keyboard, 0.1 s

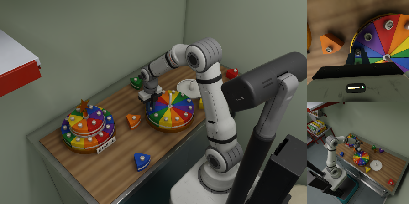R -14 956 988, 0 100 0, 80 0 60, 18. Base. Camera 1941, 0 68 73, 100 0 0

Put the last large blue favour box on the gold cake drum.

> z15
